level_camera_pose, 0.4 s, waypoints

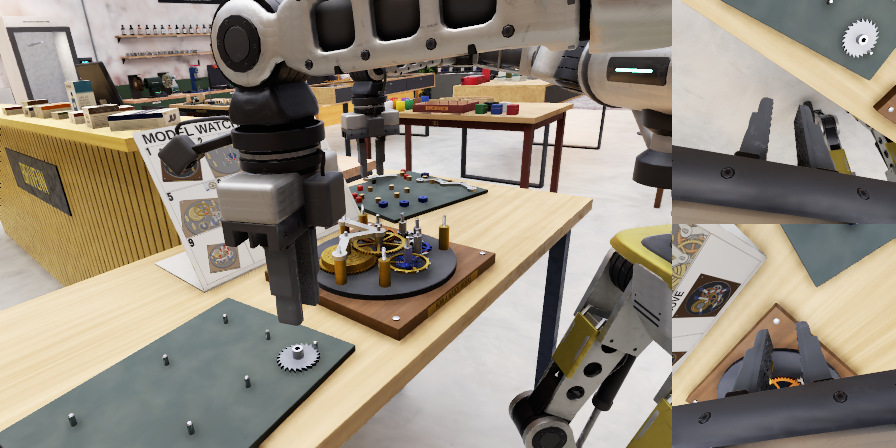R 60 231 911, 0 100 -1, 97 0 22, 24. L -47 196 335, 0 100 0, 39 0 92, 22. Base. Camera 363, -3 36 93, 100 7 0
R515558478500600499597500522024 L488549334500600500539500592022 B500500500

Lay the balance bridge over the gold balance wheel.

R520558514500600500598500482024
